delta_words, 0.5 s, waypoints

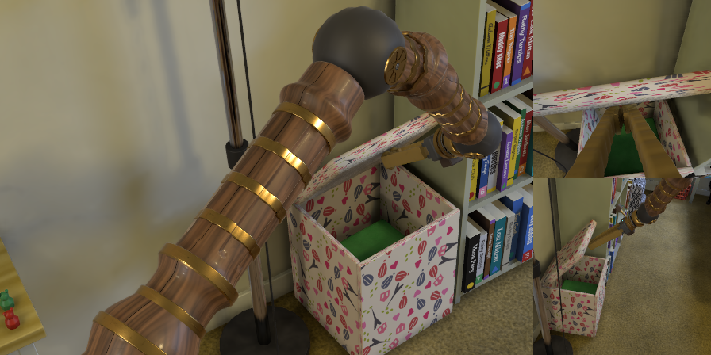R 181 1248 1504, -41 66 62, 84 0 55, 0. Camera 1832, -6 65 76, 100 9 0

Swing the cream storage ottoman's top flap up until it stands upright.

R left 47 up 75 away 72 tipnear 10 tipright 7
